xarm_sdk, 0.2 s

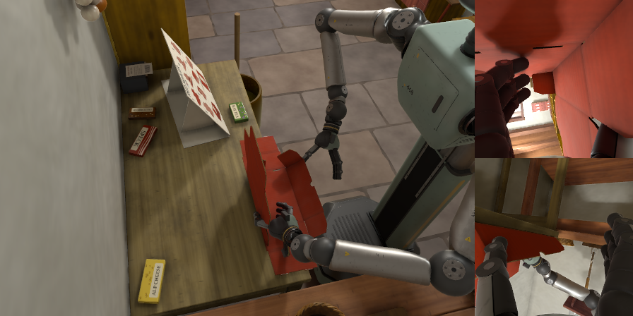R 351 -66 848, 47 72 -51, -88 40 -25, 126, tips 0 -74 146, 23 74 146, 0 74 146, -23 74 146. L 594 88 883, 16 -82 -54, 98 7 19, 64, tips 0 42 145, 23 -40 147, 0 -40 146, -23 -40 146. Base. Camera 837 644 1961, -14 -59 -79, -97 23 1
right.set_servo_cartesian([350.8, -65.8, 847.9, -154.4, 55.3, -92.8])
right.set_gripper_position(850)
right.move_thumb(0.0, -73.6, 146.1)
right.move_index(23.0, 73.8, 146.5)
right.move_middle(0.0, 74.3, 146.3)
right.move_ring(-23.0, 74.0, 146.4)
left.set_servo_cartesian([593.8, 88.2, 882.7, 160.8, 55.0, 78.0])
left.set_gripper_position(429)
left.move_thumb(0.0, 41.7, 145.0)
left.move_index(23.0, -39.7, 146.6)
left.move_middle(0.0, -39.6, 146.4)
left.move_ring(-23.0, -39.6, 146.4)
base.move(0.0, 0.0, 0.0)

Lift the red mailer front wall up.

right.set_servo_cartesian([371.1, -66.3, 874.3, -153.8, 55.2, -92.2])
right.move_thumb(0.0, -76.0, 144.9)
right.move_index(23.0, 74.2, 147.2)
right.move_middle(0.0, 74.3, 146.2)
right.move_ring(-23.0, 74.1, 146.3)
left.set_servo_cartesian([588.2, 88.1, 865.4, 160.8, 54.3, 78.0])
left.set_gripper_position(420)
left.move_thumb(0.0, 39.7, 144.1)
left.move_index(23.0, -56.9, 147.3)
left.move_middle(0.0, -39.9, 146.4)
left.move_ring(-23.0, -39.9, 146.4)
base.move(0.1, -0.1, 0.0)
